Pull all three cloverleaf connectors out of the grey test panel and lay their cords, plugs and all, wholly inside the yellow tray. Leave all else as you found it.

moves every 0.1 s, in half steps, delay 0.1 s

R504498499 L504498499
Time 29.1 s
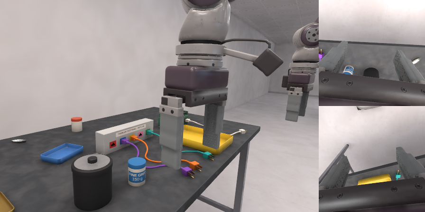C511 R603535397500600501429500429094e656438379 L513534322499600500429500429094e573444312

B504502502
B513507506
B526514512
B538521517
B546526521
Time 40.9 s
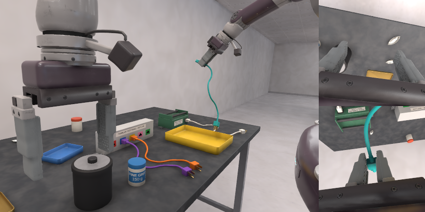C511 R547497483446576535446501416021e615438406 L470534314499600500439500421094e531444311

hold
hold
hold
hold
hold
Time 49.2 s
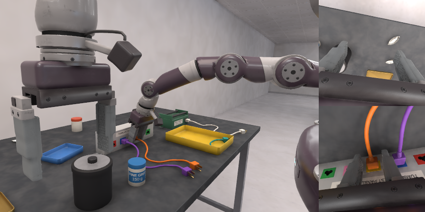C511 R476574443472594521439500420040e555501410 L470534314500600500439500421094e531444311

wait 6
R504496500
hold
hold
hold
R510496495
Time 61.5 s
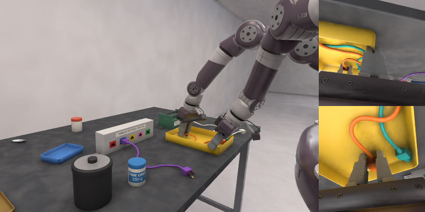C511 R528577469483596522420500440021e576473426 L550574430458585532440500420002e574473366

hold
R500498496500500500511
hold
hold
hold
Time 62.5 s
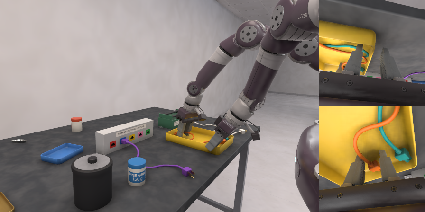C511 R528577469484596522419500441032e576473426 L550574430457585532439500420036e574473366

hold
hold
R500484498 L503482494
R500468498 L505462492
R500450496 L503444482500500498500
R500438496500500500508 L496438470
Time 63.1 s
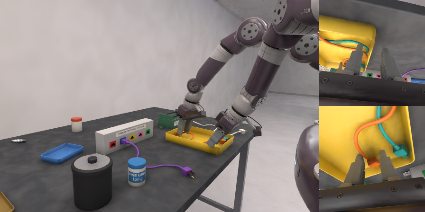C511 R528572469484596522419500441032e577471425 L551569429458585532439500421036e574470364

R500434496 L478442456498500496500
R496438494 L461450443496500494500
R481452486500498500500 L446458432496500494500
R464468473502494500500 L440464427494500495500
R447486462502492502500 L438466423494498495500
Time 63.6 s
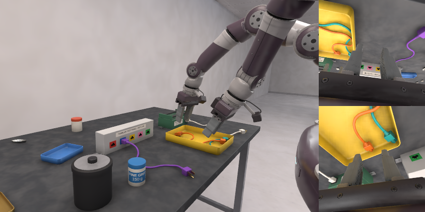C511 R525558467483596522420500440040e580463421 L542555415461587531439501421036e570456352

R436500451502490502500 L438466423493498493500
R431506447502490502500 L438464423495498492500
R429506446502490502500 L438466423496498494500
R427508446502488504500 L438470423494500495500
R429508448502488504500 L439476421494500495500
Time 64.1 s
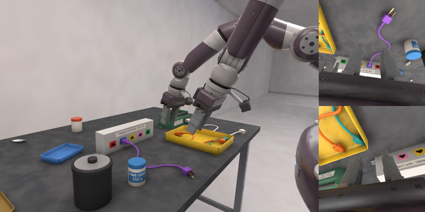C511 R507558454480595522426500433040e572467415 L525547395467591527439501421036e562445337

R429508448502488504500 L439482419496498496500
R429506448500488504500 L439488417496498496500
R429506448500488504500 L439492417
R429508448502488502500 L439492415496500498500
R429508448502488504500 L439492415494500497500
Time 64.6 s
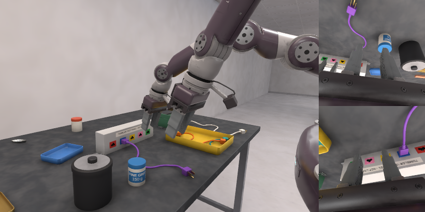C511 R488560441476595521433500426040e563477408 L508543374471593524439501421036e557438327

R432506449502490504500 L439492417494498497500
R445504460502492504500 L450494432496498498500
R462504471500494502500 L466496449
R481502486500496502500 L484498471
hold
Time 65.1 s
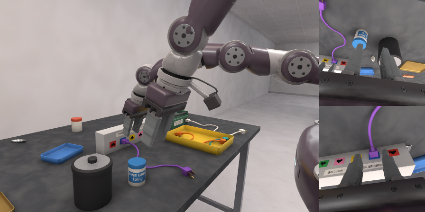C511 R473562430474594521439501421040e554493402 L495542357473594522439501421036e552437321

L500500498498500500500
hold
L502498500
hold
hold
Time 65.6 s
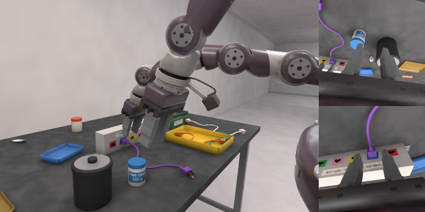C511 R473562430473594521439500421040e554494402 L495542356473594521439501421036e552437321

L502498500
R504498502
R506498503 L504498502
L504498502
R504496500
hold
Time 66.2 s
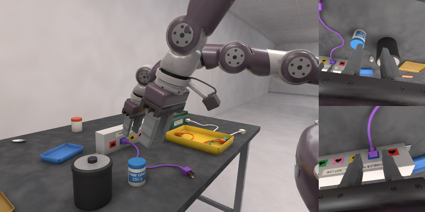C511 R473562431473594521439500421040e554493402 L495542357473594521439500421036e552437321

hold
R498510504500500502500
R493522509502500504500
R489534511502500506500
R487538511502500506500
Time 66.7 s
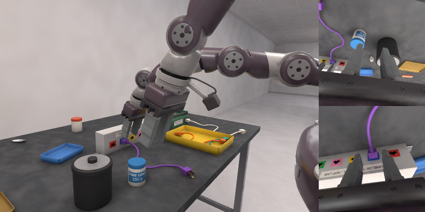C511 R472565432472593522439500421040e554496403 L495542357473594521439500421036e552437321

R489536509502500506500
R495530506
R498522504502498502500
R500512502
R502506500
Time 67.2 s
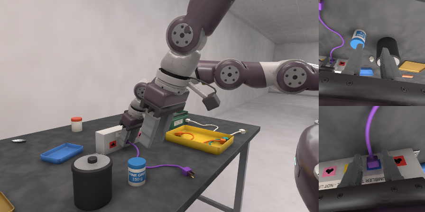C511 R469574434469592523440500420040e552505403 L495542357473594521439500421036e552437321

hold
hold
R502498500500500500460
hold
R504498500
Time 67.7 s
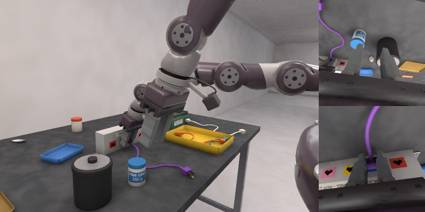C511 R469574434469592524440500420021e552507403 L495542357473594521439500421036e552437321

hold
hold
hold
R508498495
R513498491
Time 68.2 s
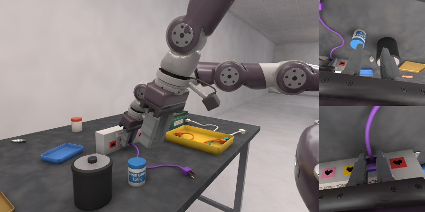C511 R469574434469592524440500420021e552506403 L495542357473594521439500421036e552437321

R519496488
R525496484
R530496479
R530496479
hold
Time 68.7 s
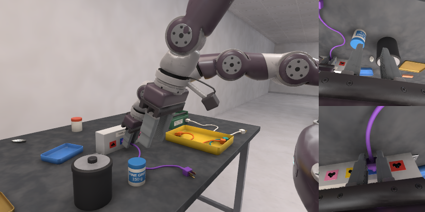C511 R472574431468592524440500420021e553498402 L495542357473594521439500421036e552437321

R504498500
hold
R502500502
hold
R506490498
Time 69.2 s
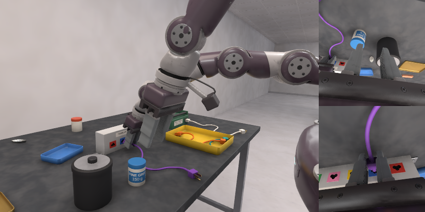C511 R473575431469592523440500420021e554497402 L495542357474594521439500421036e552437321

R506480498500502502500
R506466498502502504500
R508454497502500504500
R511440493504500506500
R515428491504500506500
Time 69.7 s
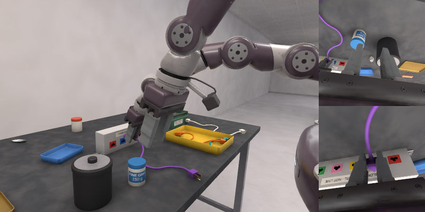C511 R474567430466591525439499420021e555490401 L495542357473594521439501421036e552437321

R521416486507500507500
R527404482507500509500
R532398477509502509500
R538398475509502511500
R544404468509500511500
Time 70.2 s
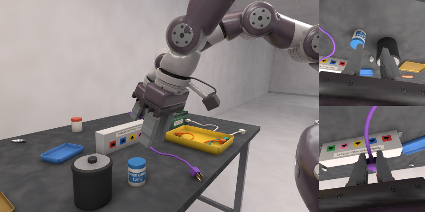C511 R480543425458585532439500421021e565469396 L495542357474594521439501421036e552437321

R549408466509500511500
R551414464509500511500
R549424466509502509500e562440475 Le500502500
R546432468509502509500
R540440471507500507500
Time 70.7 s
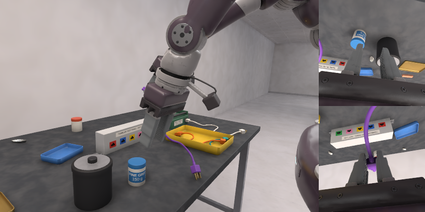C511 R493521416449577539439500421021e583449389 L495542357474594521439501421036e552437321

R534448475504500506500
R529450482
R521450488502500502500
R512448495
R509448507
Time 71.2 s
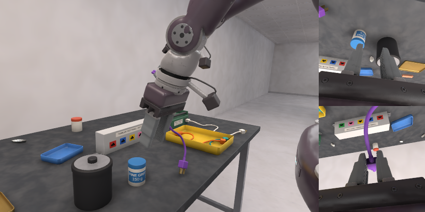C511 R500507411445573541440500420021e595441385 L495542357473594521439500421036e552438321

R514450521
R519456535
R524460548500498500500
R529466562
R534474573500496502500
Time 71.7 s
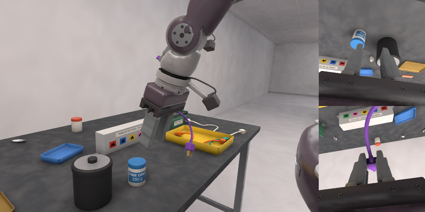C511 R504496419445573540441500420021e601438387 L495542357473594521439501421036e552438321

R539484583
R544494593500496500500
R548500598
R548502598502496500500
R548504598502496500500
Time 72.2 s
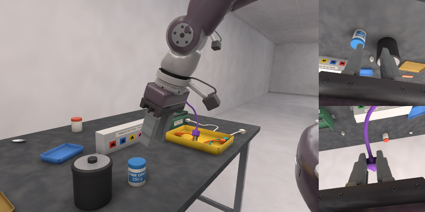C511 R516494445443573537444499417021e609436394 L495542357473594521439501421036e552438321

R550504598502496500500
R550502600502496500500
R550504600500496500500
R546504593
R541504583502498500500
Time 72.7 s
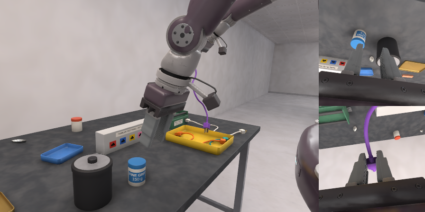C511 R527495469441573535448499415021e610437402 L495542357473594521439501421036e552438321

R536504569502496500500
R531502556
R524500544
R517500531
R512498519
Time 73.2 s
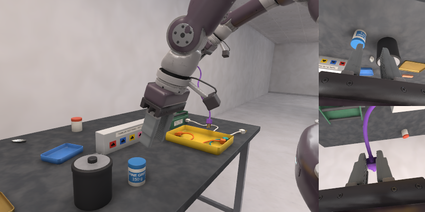C511 R535496485440573534450499414021e609440411 L495542357473594521439500421036e552437321

R504498506500498500500
R502498500
R502498498
hold
hold
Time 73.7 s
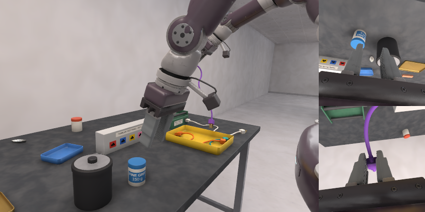C511 R536497487440573533450499413021e609441413 L495542357473594521439500421036e552437321

hold
R500498496
hold
R500498496
hold
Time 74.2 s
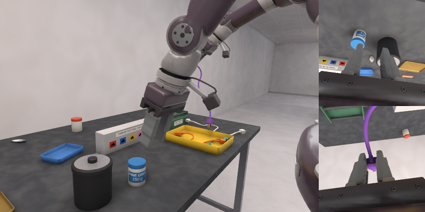C511 R536497487440573534450499413021e609441413 L495542357473594521439500421036e552437321

hold
hold
hold
R502500498
R502506498
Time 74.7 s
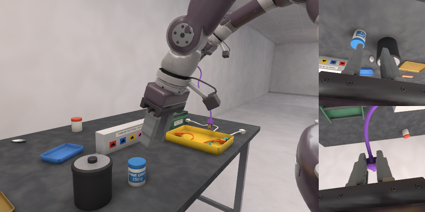C511 R535497487440573534450499413021e609441413 L495542357473594521439500421036e552437321

R502516500
R502528500500500498500
R500538500
R494550502
R490560505502502500500
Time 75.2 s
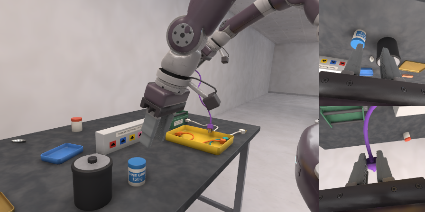C511 R535504487441573533451500413021e608442414 L495542357473594521439500421036e552438321

R483564509
R477566514500502500500
R471568518500504498500
R467570519500506498500
R467572517500510498500
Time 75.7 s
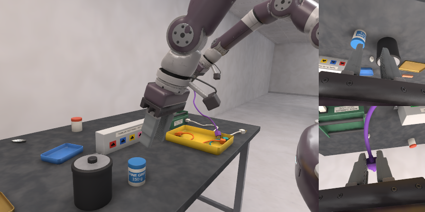C511 R529522491443574535449500414021e601449422 L495542357473594521439500421036e552437321

R471576510498514496500
R478578506496518494500
R486578499493522493500
R497576492493526491500
R507570485491530491500
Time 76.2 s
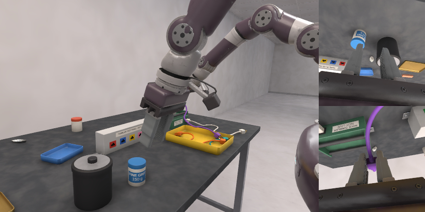C511 R522544494453579539436500423021e590460428 L495542357473594521439500421036e552437321

R515560483491532491500
R523550482491534493500
R530538479491534493500
R536530479492534495500
R536528477492536495500
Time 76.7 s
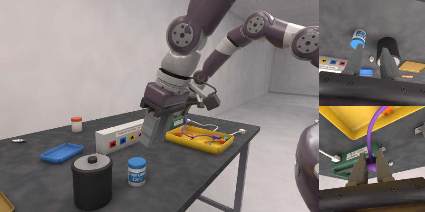C511 R527558490471585544416499446021e583465428 L495542357473594521439500421036e552437321

R536528479492536495500
R533524481494530495500
R527520484496524496500
R521514486496518496500
R517510489496514496500
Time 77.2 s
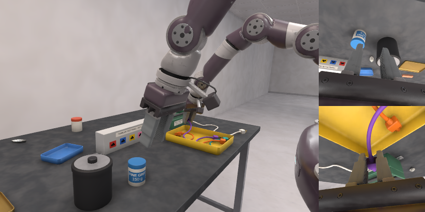C511 R535565485486588545404500471021e582468426 L495542357473594521439500421036e552437321

R509504493
hold
hold
hold
R502508496496502500500
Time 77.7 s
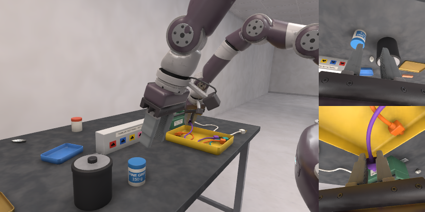C511 R537566484490589544403501475021e581468425 L495542357473594521439500421036e552437321

R502520494492504501500
R503534492488506499500
R503542488484506497500
R503536490486504499500
R503526492490504499500
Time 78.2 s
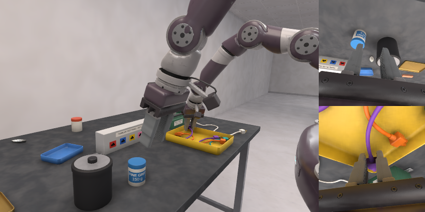C511 R537574482493593535402500479021e579473428 L495542357473594521439500421036e552437321

R502512494494502500500
hold
hold
R502498500500500500511
hold
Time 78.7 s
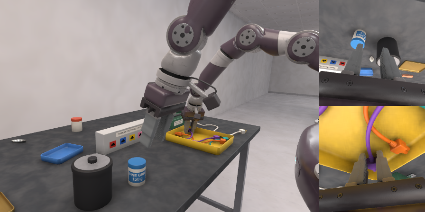C511 R537577482493595532402499481022e578475430 L495542357473594521439500421036e552437321

hold
hold
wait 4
R502498500
hold
hold
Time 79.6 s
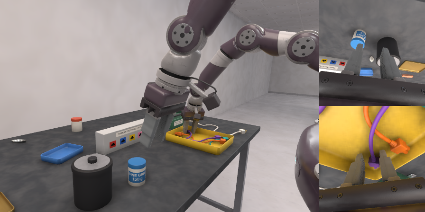C511 R537577482493595532402499481032e578475430 L495542357473594521439500421036e552437321

hold
R502482500
R502462500
R502440500
R502428498500500500540
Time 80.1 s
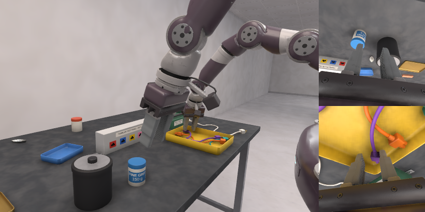C511 R537572482493595532402499481032e579473429 L495542357473594521439500421036e552437321

R504426496500496498540
R509434493500490498540
R519450488498482498532
R529464486498474498500
R535476481498468496500
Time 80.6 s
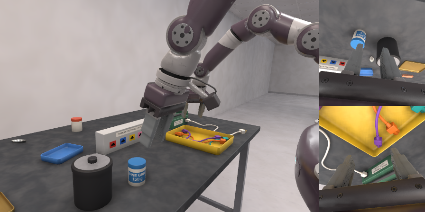C511 R540556480491595530404500471089e585462425 L495542357473594521439500421036e552437321

R538482479498464496500
R540484477496464496500
R540484477496464494500
R540484477496464494500
R540486477496462496500
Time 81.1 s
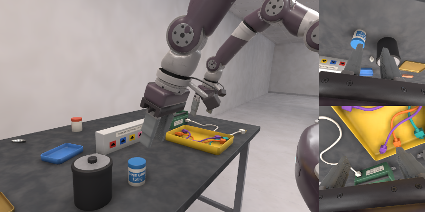C511 R550551474485596524419502441094e594453422 L495542357473594521439500421036e552437321

R540486477498462496500
R540484477498464496500
R540484477496464496500
R542484476496462496500
R542486476498462494500
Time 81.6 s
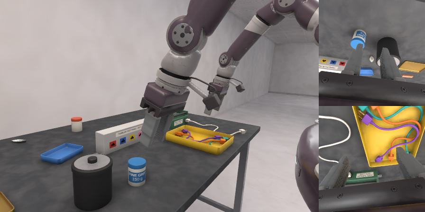C511 R560548468481597515444502417094e602447419 L495542357473594521439500421036e552438321

R542486474498462494500
R540486475496464496500
R540484477496464496500
R542486476498462494500
R540486477498464494500
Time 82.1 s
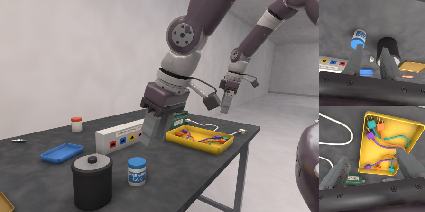C511 R571544462481598506476502403094e609443415 L495542357473594521439500421036e552438321

R534488479498470496500
R525490486498478498500
R513494493
hold
R502498498500500498500
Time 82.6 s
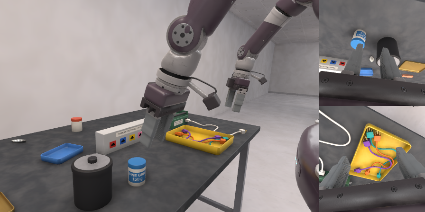C511 R578542458482598501496501400094e614441412 L495542357473594521439500421036e552438321

hold
hold
hold
hold
hold
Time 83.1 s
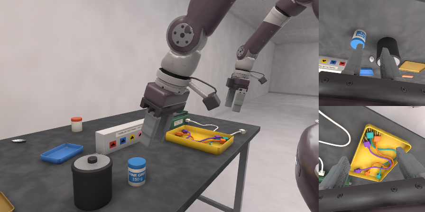C511 R578542458483599501496500400094e613441412 L495542357473594521439500421036e552438321

hold
hold
hold
hold
